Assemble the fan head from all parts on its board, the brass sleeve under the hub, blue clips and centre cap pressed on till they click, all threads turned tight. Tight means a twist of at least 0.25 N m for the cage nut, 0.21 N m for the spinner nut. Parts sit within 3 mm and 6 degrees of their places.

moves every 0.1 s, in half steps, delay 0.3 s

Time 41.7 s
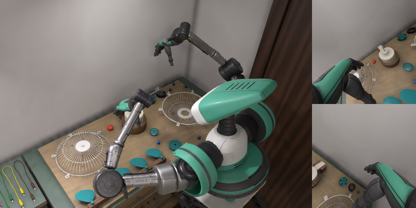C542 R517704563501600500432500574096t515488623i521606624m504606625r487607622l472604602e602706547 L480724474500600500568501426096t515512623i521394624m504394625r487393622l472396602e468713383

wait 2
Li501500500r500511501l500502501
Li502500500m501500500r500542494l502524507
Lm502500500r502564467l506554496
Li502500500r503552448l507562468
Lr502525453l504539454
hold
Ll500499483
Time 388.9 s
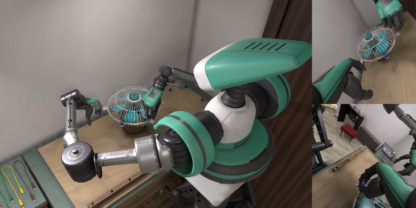C542 R506740494501600500440500420006t515535624i524555625m506557625r490543556l478541551e598710512 L438731482500600501466500406060t515491625i524416626m507416625r490460566l479460559e451679379

R501508501
R503510503
R501510501
R500510500
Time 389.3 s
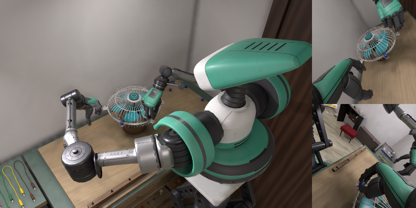C542 R506740494500600500440500420006t515535624i524555625m506557625r490543556l478541551e598711512 L438732482500600501466501406060t515491625i524416626m507416625r490460566l479460559e451679379

R500510500
R500510500
R500512500
R501512499
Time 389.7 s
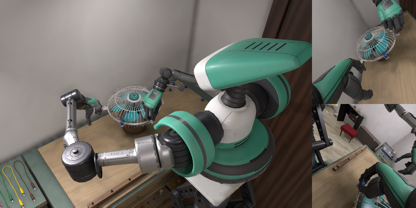C542 R506743494500600500440500420006t515535624i524555625m506557625r490543556l478541551e598711512 L438731482500600500466500406060t515491625i524416626m507416625r490460566l479460559e451679379

R501510499
R500510500
R500510500
R501498499
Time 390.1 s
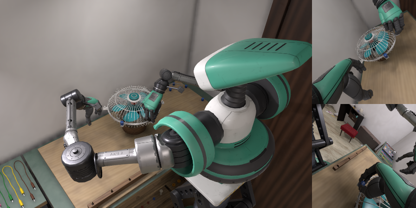C542 R506745494500600500440500420006t515535624i524555625m506557625r490543556l478541551e599712511 L438732482500600501466501406060t515491625i524416626m507416625r490460566l479460559e451679379

Rt501514495m500495498
hold
hold
hold
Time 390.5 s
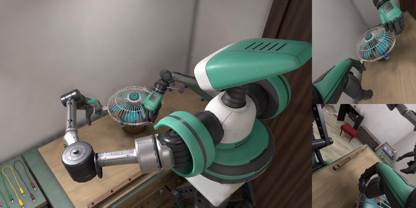C542 R506745494500600500440500420006t515535624i524554625m506557625r490543556l478541551e599712511 L438731482500600501466501406060t515491625i524416626m507416625r490460566l479460559e451679379

hold
Rt502509497i498495498m500496498
Rt501502500i500499500m500499500
R500498500t500499500i500501500m500501500
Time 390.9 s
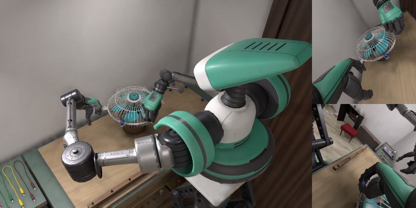C542 R506746494500600500440500420006t514535624i524554625m506557625r490543556l478541551e599712511 L438731482500600501466501406060t515491625i524416626m507416625r490460566l479460559e451679379

Rt500499500i500501500m500501500
Rt500499500i500502500m500502500
Rt500498500i500503500m500503500
Rt500493500i500510500m500507500r500499502l500499501
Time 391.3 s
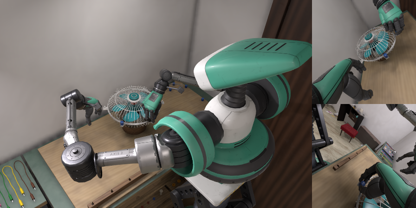C542 R506745494500600500440500420009t514533624i524556626m506558625r490543556l478541551e599712511 L438732482500600501466501406060t515491625i524416626m507416625r490460566l479460559e451679379

Rt501492500i500511500m500509500r500497503l501497503
Rt501495500m500507500r500498506l500498505
Rm500503500r500499504
Rr500500503l500500502
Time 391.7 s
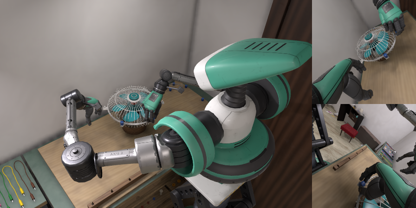C542 R506745494500600500440500420019t514529624i524562626m506563625r490542557l478541552e599712511 L438731482500600501466501406060t515491625i524416626m507416625r490460566l479460559e451679379

Rr500500502l501500502
Rr500500502
Rr500500502
R500498500r500500502l500500502
Rr500500502
R501492501r500500502
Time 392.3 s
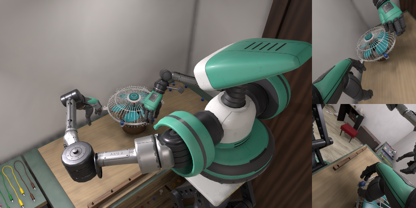C542 R506745494500600500440500420028t515525624i524568626m506568625r490540563l479539557e599712511 L438731482500600501466501406060t515491625i524416626m507416625r490460566l479460559e451679379

R506478506500502500500l500500501
R517466517500508500500
R538464541500516500500
R557466562500524500500
R566466572500530500500
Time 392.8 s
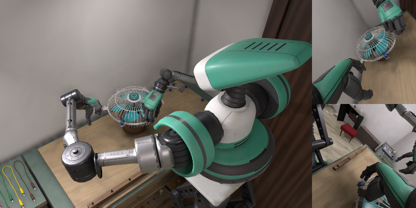C542 R506743495500600500440500420028t515525624i524568626m506568625r490540566l479539559e599711512 L438732482500600501466501406060t515491625i524416626m507416625r490460566l479460559e451679379

R568470574500530500500
R568482576499530499500
R566494578499530499500
R565510576500530500500
